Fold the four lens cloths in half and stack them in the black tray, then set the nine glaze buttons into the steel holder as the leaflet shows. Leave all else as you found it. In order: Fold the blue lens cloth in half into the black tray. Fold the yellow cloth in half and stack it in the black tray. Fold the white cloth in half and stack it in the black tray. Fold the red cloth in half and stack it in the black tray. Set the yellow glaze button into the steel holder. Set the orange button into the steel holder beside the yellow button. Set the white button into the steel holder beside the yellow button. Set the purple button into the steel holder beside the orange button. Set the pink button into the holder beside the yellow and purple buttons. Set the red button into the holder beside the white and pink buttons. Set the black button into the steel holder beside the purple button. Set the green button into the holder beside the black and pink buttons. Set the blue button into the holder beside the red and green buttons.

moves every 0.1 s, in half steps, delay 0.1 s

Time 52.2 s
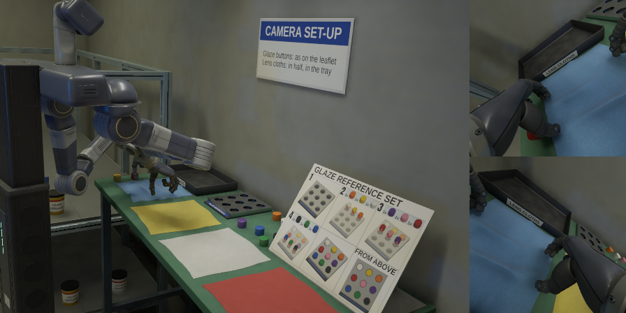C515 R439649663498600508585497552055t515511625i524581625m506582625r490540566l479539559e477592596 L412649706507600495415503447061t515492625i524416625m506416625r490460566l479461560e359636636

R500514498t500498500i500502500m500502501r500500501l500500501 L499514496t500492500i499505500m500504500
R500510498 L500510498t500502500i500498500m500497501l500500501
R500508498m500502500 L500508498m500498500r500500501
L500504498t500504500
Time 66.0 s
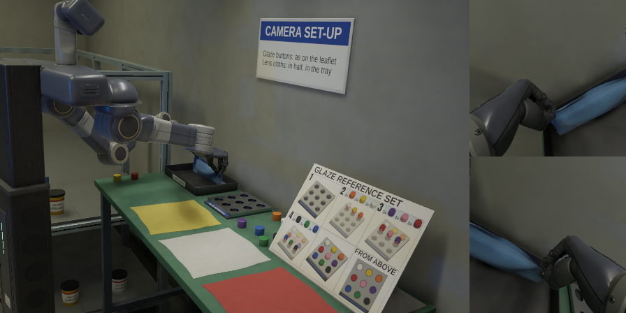C515 R492638703524594523582468547000t516530623i523545624m506545624r490543556l478542551e476581602 L465633745531594510421532448000t517465623i524455624m505463620r490457556l478458551e388616666

R476520482495500507500 L477526484497502507500
R476520482495500507500 L476526482497502507500
R476520482497498505500 L476526482495500507500
R474520482497498505500 L475526484495500507500
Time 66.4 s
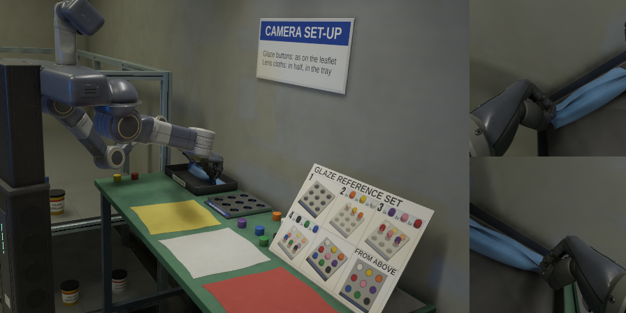C515 R487643699519596521583473549000t516530623i523545624m506545624r490543556l478542551e477584601 L460639742526596507419526448000t517465623i524455624m505463620r490457556l478458551e385619663

R476518482495500507500 L475526484497500507500
R474518482495500507500 L474526482497500505500
R474518482497500507500e500504498 L476524482495502505500
R472516483497500507500 L475524484495502507500
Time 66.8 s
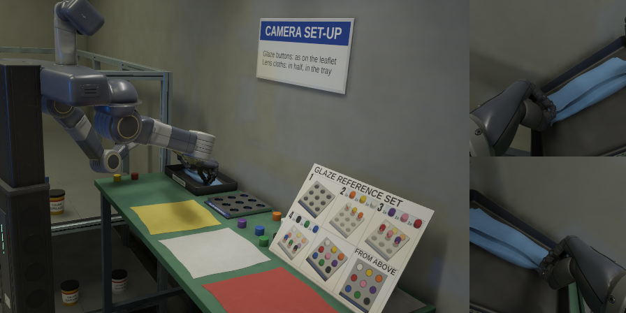C515 R481647696515597518584478549000t516530623i523545624m506545624r490543556l478542551e477586600 L454645739522597504418521447000t517465623i524455624m505463620r490457556l478458551e382622661

R475514484495500507500 L477522484497500507500
R477514484495498507500 L477522484497500507500
R481510487 L483514487
R488506490498500502500 L488510492498500502500
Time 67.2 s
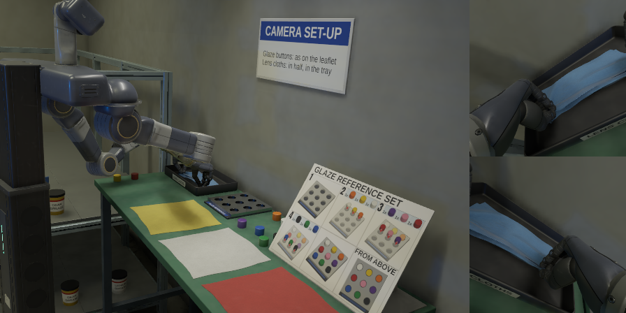C515 R476650693510598515585483550000t516530623i523545624m506545624r490543556l478542551e477587599 L450650736518598502417517447000t517465623i524455624m505463620r490457556l478458551e380624659

R493504493 L493504495498500502500
hold
hold
L500500498
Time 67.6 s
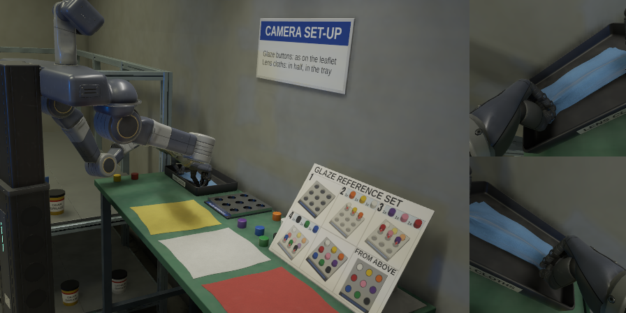C515 R475650692510598515585484551000t516530623i523545624m506545624r490543556l478542551e477588599 L449651735517598501417515447000t517465623i524455624m505463620r490457556l478458551e380625658

hold
hold
L500500498
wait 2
R499498496 L500496498
R499494496t504541480m497482487 L500492498t504461479
Rt503533486i497490494m499491492r500499502l500499501 L500492498t502470486i496510494m500501498r500501502l500501501
Rt500512497i501510502m500509499r500499504l501498505 Lt499491497i500493500m501484504r500501503l501503503
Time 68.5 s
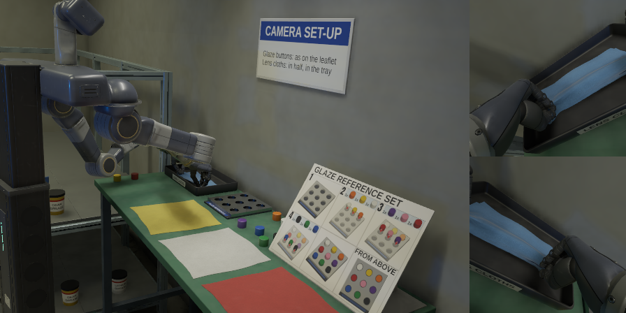C515 R475650692510598515585484551000t516531623i522546624m506545624r490543556l478541551e477587599 L449650735517598501417515447000t517465623i523454624m505462620r490458556l478458551e380625659

Rt499497501i502520502m500519501r500497507 Lt498507501i501481502m501472506r500502508l501502507
Rt499493502i504519501m501521502r500498507l501499506 Lt496515503i502482502m501473506r500501505
Rt499489502i502515499m501516501r500499505 Lt496517503i501485500m501477503l500500504
Rt500495501i500505500m500506501r500500502l500499502 Lt499507501i500494500m500493501r500500502l500500502
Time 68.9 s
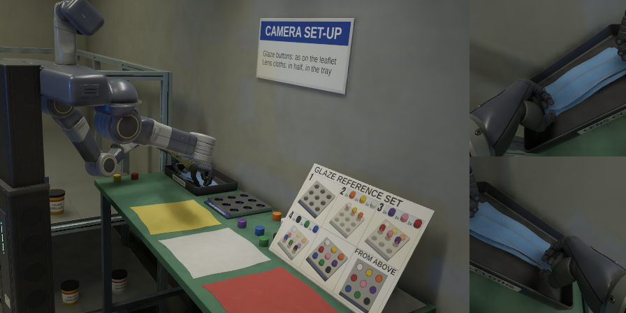C515 R475650692510598515585484551024t515527624i524567625m506567625r490540564l479539558e477587599 L449650735517598501417515447024t515473624i524435626m506432625r490459563l479461558e380625659

Rt500499500i500501500r500500502l500500502 Lt500501500m500499500
R500496498m500499500l500500501 L500496498m500503500r500500502
R498490498r500500501 L498490498r500500502
R497482496 L497482496
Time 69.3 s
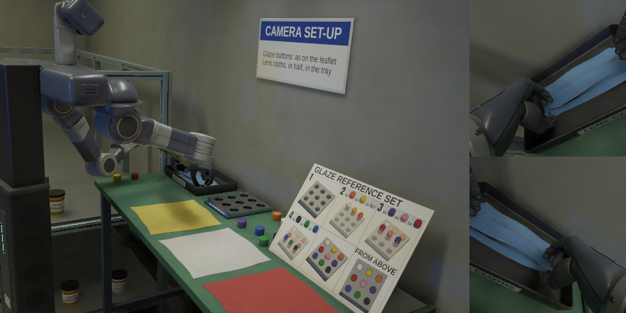C515 R475649692510598515585484551026t515526624i524568625m506568625r490540566l479539560e477587599 L449649735517598501417515447027t515474624i524432626m506432625r490460565l479461559e380624659

R497470496 L497470496
R497462496e509476503 L497460496
R497456496e509476503 L497454496
R497456496e506480501 L497456496
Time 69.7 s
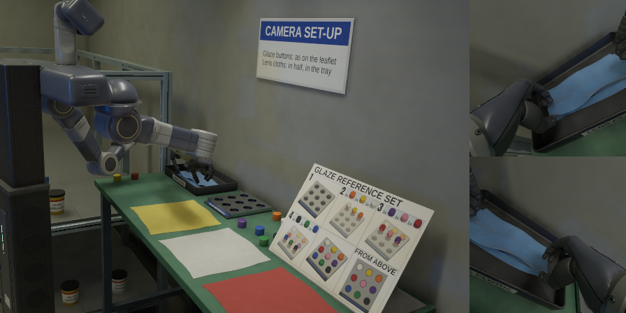C515 R475641692510598515585484550026t515526624i524568625m507568625r490540566l479539560e479583599 L448641735517598502417516447027t515474624i524432626m506432625r490460566l479461559e381623660

R498462498 L499464496
R498474498 L500474498
R500486498 L500486498
hold
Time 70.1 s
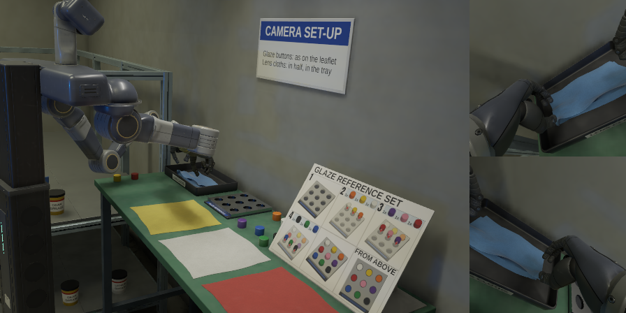C515 R475635692510598515585484551026t515526624i524568625m507568625r490540566l479539560e480581599 L448636735517598501417516447027t515474624i524432626m506432625r490460566l479461559e382622661

hold
hold
R499494484 L499492486
R501486469t500499500i500501500m500501500 L501486469t500501500i500499500m500499500
R503480451500500502500 L501478451
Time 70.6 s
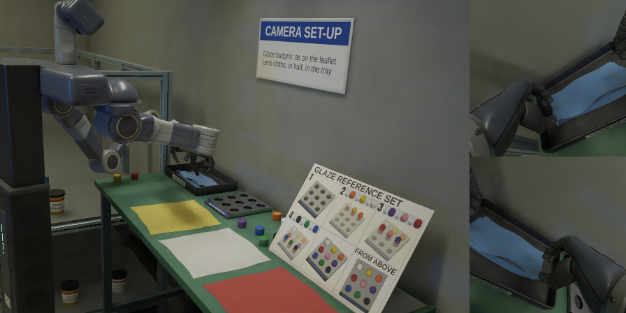C515 R475635690510598515585484551026t515526624i524568625m507568625r490540566l479539560e481580597 L448635733517598501417515447027t515474624i524432626m506432625r490460566l479461559e382623660

R503476436t500498500i500502500m500502500 L503474436500500502500t500502500i500498500m500498500
R501476427498500502500t500498500e535492447 L503474426
R500482423498500502500e533490445 L500480423498502502500
R499490419498500502500e530498440 L498490421
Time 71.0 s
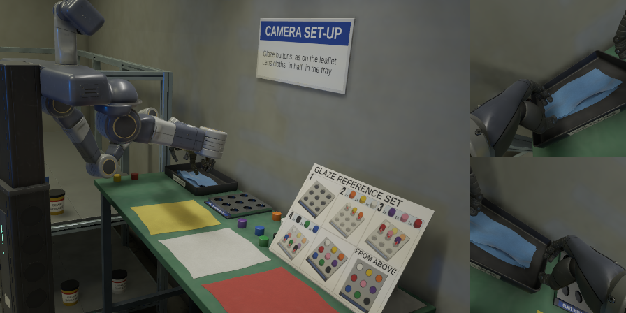C515 R475630676509599515585485551030t515524624i524570625m507570625r490540566l479539560e489579585 L449630720517599502417515447030t515476624i524431626m506431625r490460566l479461559e380626654

R497496417496500503500e525504438 L498498419498502502500
R494502414497502505500e521506437 L497502415498502502500
R492504412e517506436 L494502414496502503500
R490506410498502502500e513510435 L494504412497502505500
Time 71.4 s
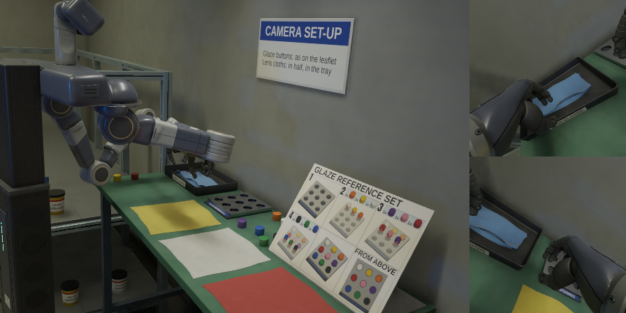C515 R475629658506599514586488550031t515524624i524570625m507570625r490540566l479539560e494580571 L448630702515599501416513448031t515476624i524430626m506430625r490460566l479461559e375631645

R488506411496502503500e512508433 L492506410499504504500
R488508409496502503500e510504429 L492508410498504502500
R488510411498502502500e505504426 L490510412496502503500
R486512411496502503500e501504427 L490512412496502503500
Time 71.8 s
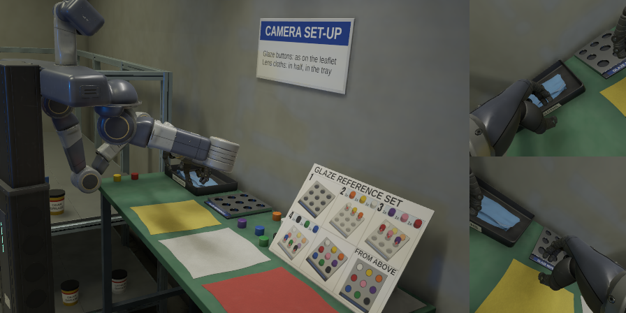C515 R472631638505599513586490549031t515524624i524570625m507570625r490540566l479539560e495582555 L447631682513599499414511450031t515476624i524430626m506430625r490460566l479461559e368634638

R486512413e497500427 L491512414498502502500
R487514417498502502500e494496424 L491514418498502502500
R488516423499502504500 L492516422498504502500
R491516426 L493518428498504502500
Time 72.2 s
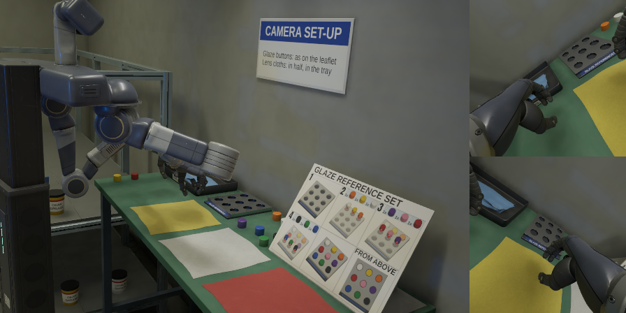C515 R470634620503599512587492548031t515524624i524570625m507570625r490540566l479539560e494582538 L445634664511599498414508451031t515476624i524430626m506430625r490460566l479461559e360636633

R491518430496502503500 L494518432499502504500
R493520438 L495520440496502503500
R494524446498500502500 L496526446496502503500
R496540456498500502500e483486452 L496540456
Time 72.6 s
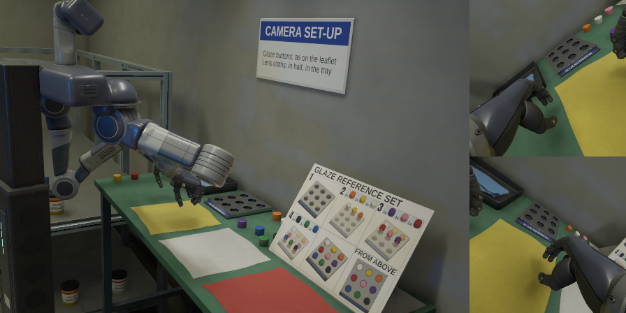C515 R468639605501599510588494547031t515524624i524570625m507570625r490540566l479539560e489579523 L444639650509600496412506452031t515476624i524430626m506430625r490460566l479461559e354637631

R498552464e486494468 L498552464
R499548474498500500500 L498548476
R499536484 L499536484
R499524492 L499524494500500500500
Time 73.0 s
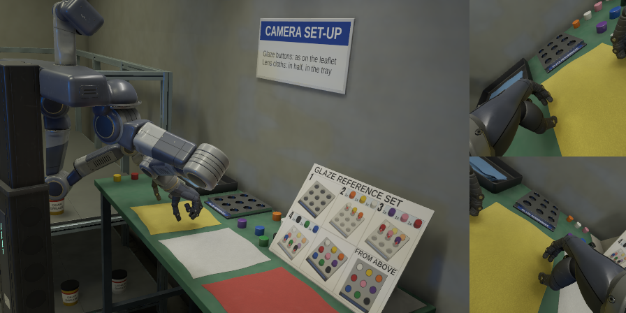C515 R468649598500600509588495547031t515524624i524570625m507570625r490540566l479539560e487579517 L444649642508600496412505452031t515476624i524430626m506430625r490460566l479461559e348637629

R498516498 L498518498
R498512500 L496512501
R498508500 L496508501
hold
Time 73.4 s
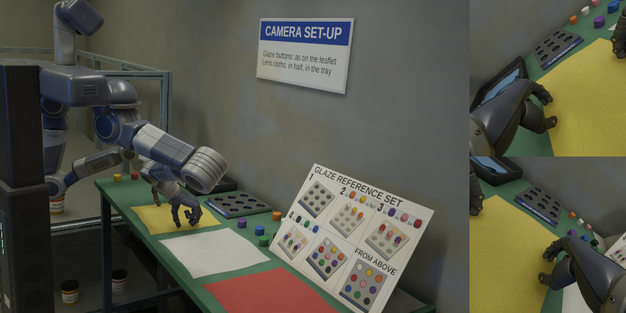C515 R468652597500600509588496547031t514524624i524570625m507570625r490540566l479539560e486581517 L444652642508600496412505453031t515476624i524430626m506430625r490460566l479461559e346637629

hold
hold
Rt501504500i500496500m500496500 Lt500496500i500506500m500504500
Rt500505500i500495500m500495500 Lt500495500i500507500m500505500
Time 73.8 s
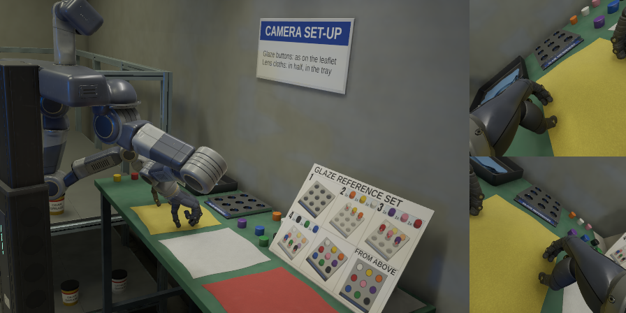C515 R468652597500600509588496547029t515525624i524569625m507569625r490540566l479539560e486581517 L444652642508600496412505452029t515475624i524432626m506431625r490460566l479461559e346637629

Ri500495500m500495500 Li500507500m500505500
Rt500505500i500495500m500495500 Lt500495500i500507500m500505500
Rt501505500i500495500m500495500 L500506502t500495500i500507500m500505500
Rt501506500i500495500m500495500 Lt500499500i500507500m500505500
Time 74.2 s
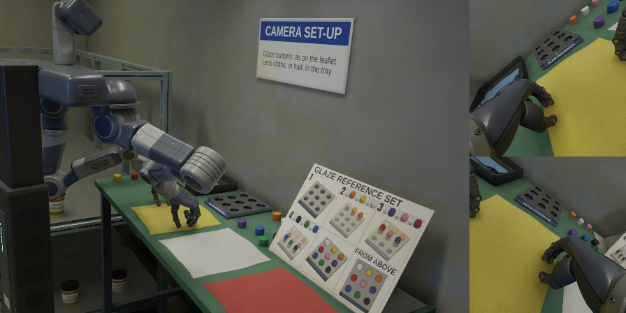C515 R468652597500600509588496548020t514527625i524562626m507562625r490540566l479539560e486581517 L444652642508600496412505452019t515474625i524441626m506438626r490460566l479461559e346637629

Rt501501500i500495500m500495500 Li500507500m500505500
Ri500495500m500495500 Li500507499m500505500
Ri500494500m500495500 Li500508499m500506500
Ri500494500m500495500 Lm500506500
